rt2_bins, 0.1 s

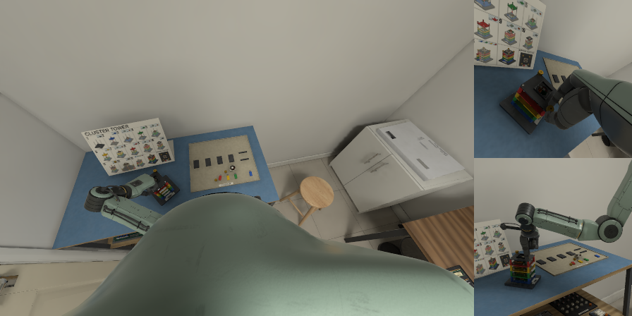R 472 361 163, 1 0 -100, 75 -66 1, 5, tips 20 38 148, 22 71 151, 8 54 76, -13 52 67. Base. Camera 98 -12 941, 52 -11 -85, -20 -98 0

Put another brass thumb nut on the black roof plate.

0 128 128 128 128 127 159 241 128 127 128 128 128 128 128 128 128 128 128 128 128 128 128
